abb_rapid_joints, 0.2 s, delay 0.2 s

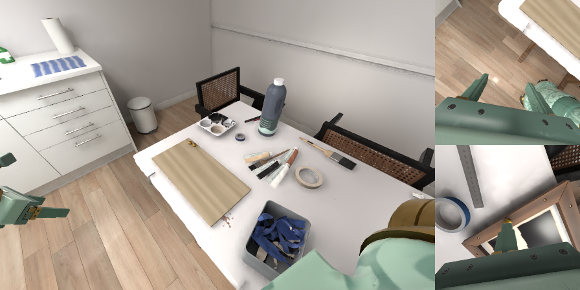R joints -50 13 94 71 92 -109 34, -236 -628 821, 2 -1 -100, -100 10 -2, 0. L joints 59 50 -51 102 98 -92 19, 538 234 939, 28 -31 -91, -76 -65 -1, 80. Torso joints 324. Base. Head -29 44. Camera 143 -40 1365, 63 -35 -69, -48 -88 0
T_ROB_R: MoveAbsJ [-49.8,13.4,93.7,71.4,92.4,-109.2,34.3], vmax, fine, tool0;
T_ROB_R: g_MoveTo 0.0;
T_ROB_L: MoveAbsJ [58.8,49.9,-50.9,101.8,98.2,-92.0,19.4], vmax, fine, tool0;
T_ROB_L: g_MoveTo 79.8;
Set_torso [324.4];
Set_base [0.0,0.0,0.0];
Set_head [-28.6,43.8];

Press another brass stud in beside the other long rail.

T_ROB_R: MoveAbsJ [-50.9,13.2,94.0,72.7,94.2,-110.5,35.7], vmax, fine, tool0;
T_ROB_L: MoveAbsJ [58.7,49.9,-50.9,101.7,98.2,-92.0,19.2], vmax, fine, tool0;
Set_base [0.1,0.1,0.0];
